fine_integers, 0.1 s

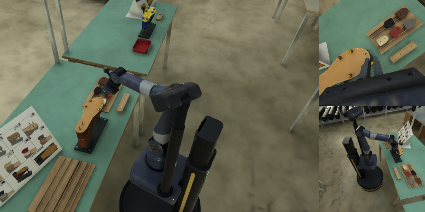R 466 -60 224, 48 -6 -87, -10 -100 1, 11. Base. Camera -262 831 1318, 28 -64 -72, -88 -48 8
46631,-5961,22383,30049,-1417,7774,1084,0,0,0

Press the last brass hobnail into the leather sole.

46583,-2426,22136,30207,-587,7807,0,5,-12,1
